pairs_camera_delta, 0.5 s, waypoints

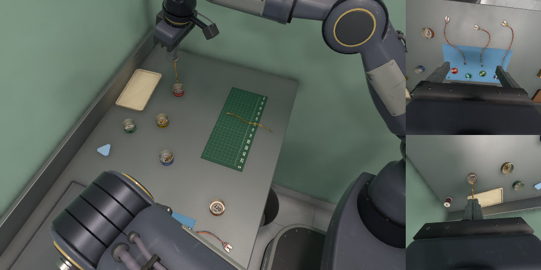R -81 -204 719, -20 44 88, -49 73 -48, 1. L -83 199 432, 0 55 83, -37 78 -51, 110. Camera 622, 0 -55 -83

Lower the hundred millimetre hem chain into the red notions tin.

R: position x=+0 y=+0 z=+0 rotation rx=+0.1 ry=-0.1 rz=+0.1 grip=-1 | L: position x=+0 y=+0 z=+0
